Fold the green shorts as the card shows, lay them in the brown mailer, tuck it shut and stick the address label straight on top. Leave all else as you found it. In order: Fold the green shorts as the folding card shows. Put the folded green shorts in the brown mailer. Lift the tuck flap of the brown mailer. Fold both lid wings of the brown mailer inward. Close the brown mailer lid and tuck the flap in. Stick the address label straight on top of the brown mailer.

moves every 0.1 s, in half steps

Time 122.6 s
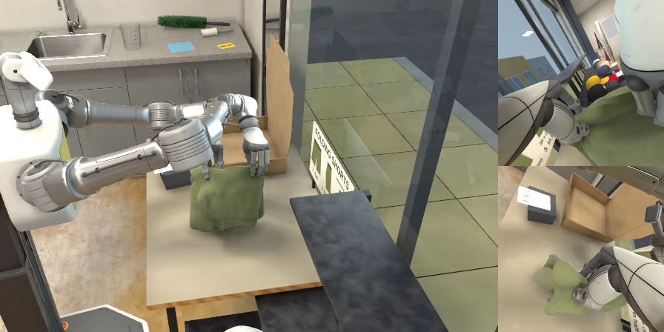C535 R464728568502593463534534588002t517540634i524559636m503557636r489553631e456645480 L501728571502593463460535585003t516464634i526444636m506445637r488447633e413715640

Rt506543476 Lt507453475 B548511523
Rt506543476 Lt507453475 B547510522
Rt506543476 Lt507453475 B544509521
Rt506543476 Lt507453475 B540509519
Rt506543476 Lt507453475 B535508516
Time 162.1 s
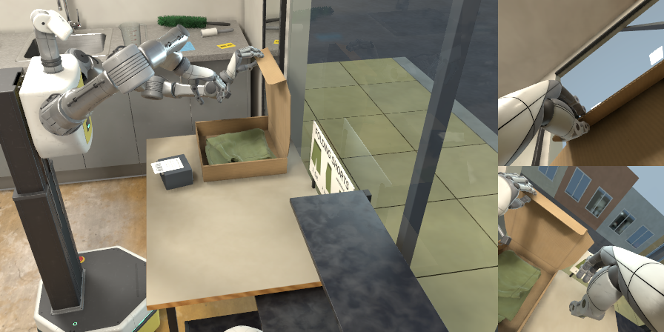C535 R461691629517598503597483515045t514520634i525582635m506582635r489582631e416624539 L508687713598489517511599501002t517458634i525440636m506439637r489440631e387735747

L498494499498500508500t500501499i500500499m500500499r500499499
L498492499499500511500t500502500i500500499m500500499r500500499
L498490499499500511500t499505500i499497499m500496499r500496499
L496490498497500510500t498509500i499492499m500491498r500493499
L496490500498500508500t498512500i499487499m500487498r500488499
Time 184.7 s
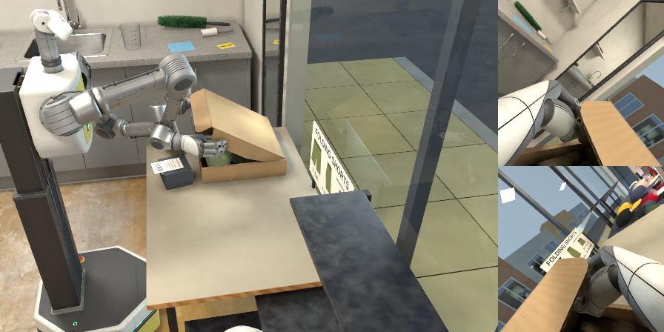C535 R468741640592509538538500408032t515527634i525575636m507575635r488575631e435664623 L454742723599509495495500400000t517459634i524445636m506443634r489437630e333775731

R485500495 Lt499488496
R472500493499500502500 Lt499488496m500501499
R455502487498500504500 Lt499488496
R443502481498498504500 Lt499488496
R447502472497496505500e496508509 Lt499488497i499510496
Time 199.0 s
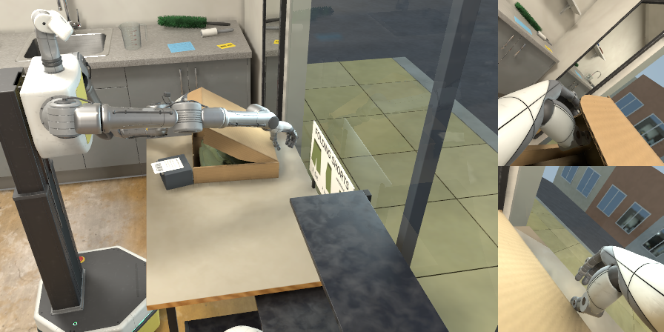C535 R532770677512599507588486546031t515527634i525575636m507575635r488576631e441698607 L450741722599510495495500400033t515474634i525425636m507424635r489424631e330776731

Rt500499501 L436498498502504505500t498510500i500490500m500490500r500490500e451496518
L432496502500506509500t498511500i500489500m500489501r500489500e446492523
L438494508501508512500t498510500i500490500m500490501r500490500e450488529
Rt500499500 L461490521502510514500m500494500e465476545
L481488533504514515500e482466560
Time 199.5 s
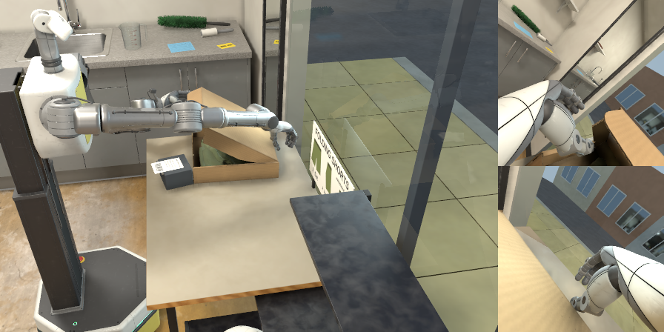C535 R532770677512599507588486546032t515527635i525575636m507575635r488576631e441698608 L436741724598518489488500401063t512488634i525410636m507409636r488409631e316773739

L493488541505516516500e487456572
L494486544505516518500e487450576
L496482540503516517500e490442575
L497480534504516515500e495440573
L501480521505516516500e503442566
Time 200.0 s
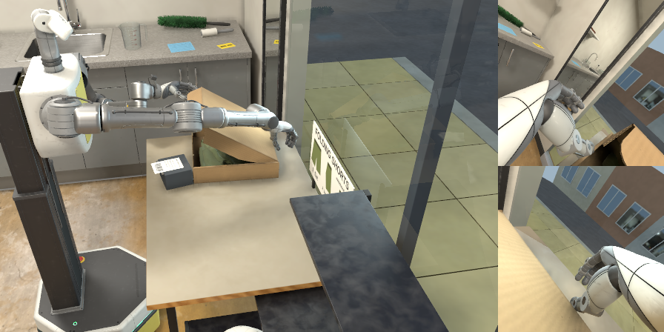C535 R532770677512599507588486546032t515527634i525575636m507575635r488576631e441698608 L434738734591533475473500404064t512489634i525409636m507409635r488408631e312759758

L503478508508516515500
L507478504508516515500
L508478502511516514500
L510474503511516514500
Rt500499499 L510472503509518513500
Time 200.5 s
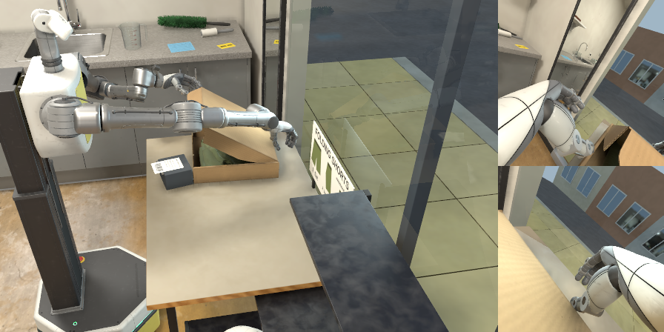C535 R532770677512599507588486546032t515527634i525575636m507575635r488576631e441698608 L436733736581547465459503409064t512489634i525409636m507409635r488408631e315744772

L512472503509518513500
L513472502511516514500e526424546
L513470502511516514500
Rt500497501 L513470502509518513500
L514470503509518513500
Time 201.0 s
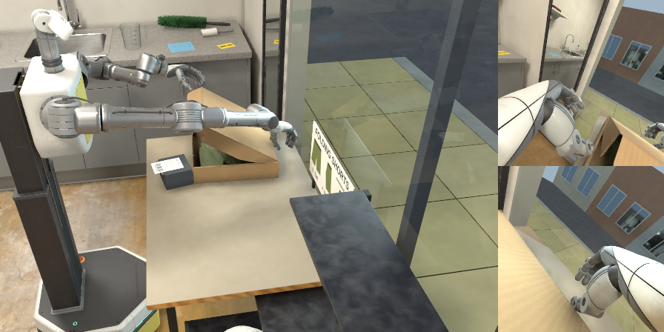C535 R532770677512599507588486546031t515527633i525575636m507575635r488576631e441698607 L440727737568560457444504417064t512489634i525409636m507409635r488408631e320725783

L513470502509516513500
L511470501511516514500
L511472501511518514500
L511474501509518513500
L509476500509516513500
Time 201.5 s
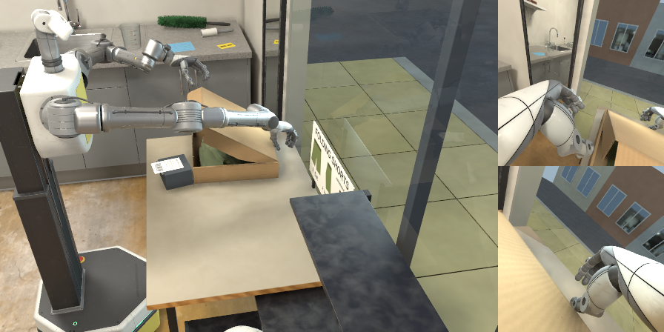C535 R532770677512599507588486546032t515526634i525575636m507575635r488576631e441698607 L443721738552572453431502427064t512489634i525409636m507409635r488408631e325707789

L505476498509516513500
L504478497512518512500
L502482496513518511500
L500484491514518507500
L501484485515518505500
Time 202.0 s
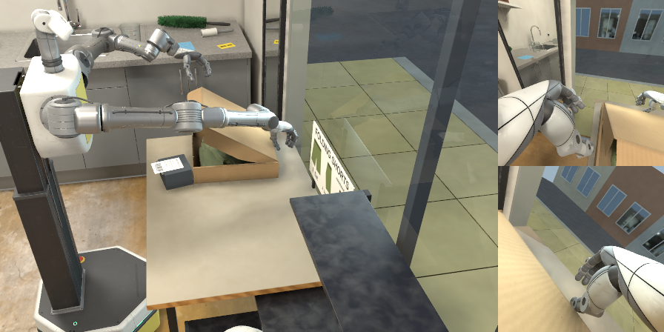C535 R532770677512599507588486546032t515526634i525575636m507575635r488576631e441698607 L444717737537581454420502440064t512489634i525409636m507409635r488408631e329694790

L502484479515518505500
L502484472513518504500
L504484469513518504500
L504486464515518505500
L504486460515518505500
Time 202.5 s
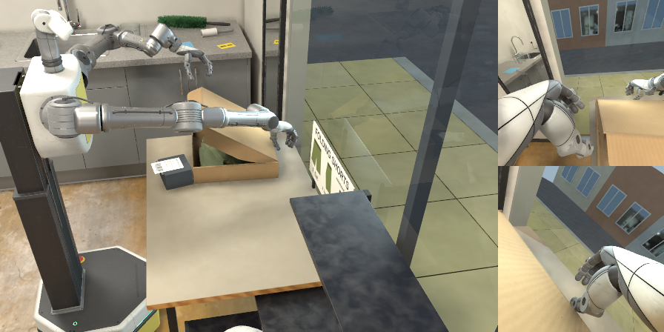C535 R532770677512599507588486546032t515526634i525575636m507575635r488576631e441698607 L445714731525588461411505454064t512489634i525409636m507409635r488408631e337691790

L504486455515518505500
L502488454515518505500
Rt500499501 L503488453515518505500
L504490451513518504500
L503490448513518504500
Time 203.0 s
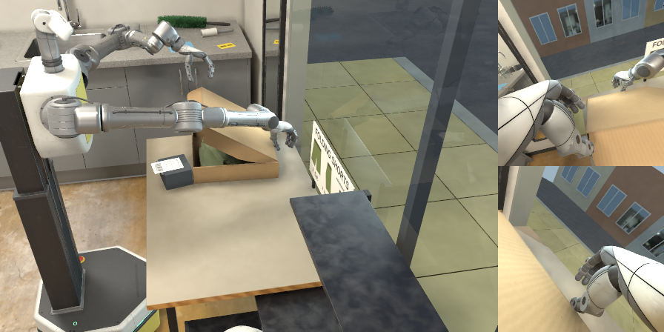C535 R532770677512599507588486546033t514526635i525575636m507575635r488576631e441698607 L446711720515594470405506470064t512489634i525409636m507409635r488408631e351691787

L503492448515518505500
L503492448515518505500
Rt500501499 L502494450513518504500
L501498449513518502500
L498500450514518498500e544496479
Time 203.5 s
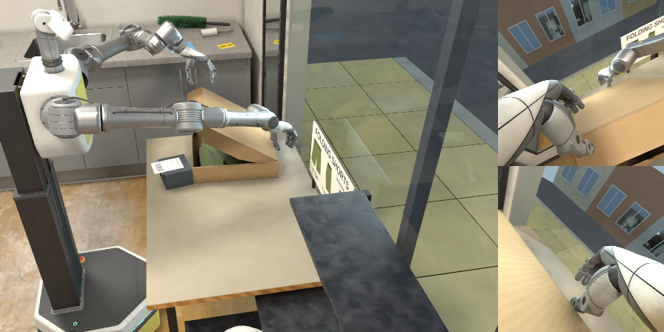C535 R532770677512599507588486546032t515526634i525575636m507575635r488576631e441698607 L447711707507598481401505487064t512489634i525409636m507409635r488408631e365690781

L497502447514518494500
L496502445514518494500
L493506441514518494500
L494508439514518494500
L495508437514518494500
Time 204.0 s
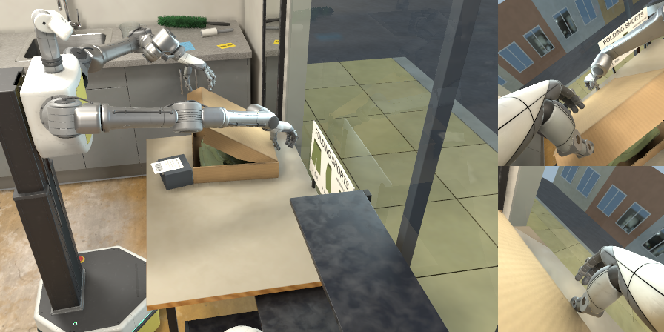C535 R532770677512599507588486546032t515527634i525575636m507575635r488576631e441698607 L446712693510599493401510504064t512489634i525409636m507409635r488408631e377691775

L495510437512518495500
L493510437508512493500
L494512439502504492500
L495514437500500491500
L496516436498500490500
